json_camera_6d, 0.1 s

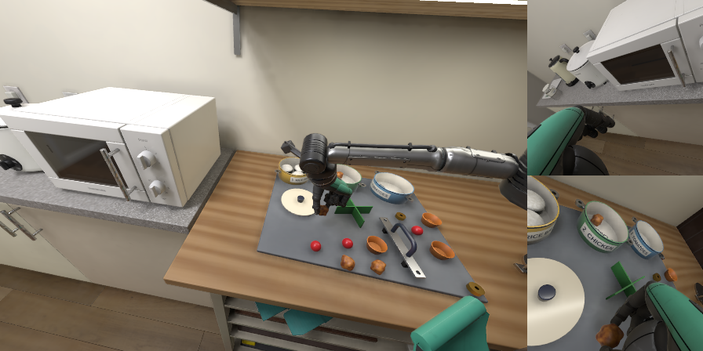R 168 92 527, -6 86 51, 84 -23 48, 13, tips 15 28 125, 15 67 125, 7 43 68, -10 41 61, -21 40 55. L -445 30 166, -6 80 59, 52 53 -67, 96, tips 15 12 123, 21 -106 124, 4 -106 125, -13 -107 122, -28 -104 102. Base. Camera 460, 5 -80 -59
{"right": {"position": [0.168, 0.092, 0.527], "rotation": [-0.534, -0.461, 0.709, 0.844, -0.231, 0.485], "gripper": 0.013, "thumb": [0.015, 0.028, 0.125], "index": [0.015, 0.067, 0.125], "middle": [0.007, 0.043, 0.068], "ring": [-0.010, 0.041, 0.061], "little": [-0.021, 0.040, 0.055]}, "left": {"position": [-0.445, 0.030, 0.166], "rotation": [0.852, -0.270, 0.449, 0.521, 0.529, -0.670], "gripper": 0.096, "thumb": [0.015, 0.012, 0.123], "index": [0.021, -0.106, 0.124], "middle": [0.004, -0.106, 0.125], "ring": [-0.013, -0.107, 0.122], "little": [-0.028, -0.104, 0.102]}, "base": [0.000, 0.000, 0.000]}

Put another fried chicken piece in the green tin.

{"right": {"position": [0.215, 0.052, 0.568], "rotation": [-0.513, -0.426, 0.745, 0.857, -0.200, 0.476], "gripper": 0.000, "thumb": [0.016, 0.034, 0.124], "index": [0.016, 0.061, 0.124], "middle": [0.007, 0.043, 0.068], "ring": [-0.010, 0.041, 0.061], "little": [-0.021, 0.040, 0.055]}, "left": {"position": [-0.445, 0.030, 0.166], "rotation": [0.853, -0.270, 0.447, 0.519, 0.529, -0.671], "gripper": 0.096, "thumb": [0.015, 0.012, 0.123], "index": [0.021, -0.106, 0.124], "middle": [0.004, -0.106, 0.125], "ring": [-0.013, -0.107, 0.122], "little": [-0.028, -0.104, 0.102]}, "base": [0.000, 0.000, 0.000]}
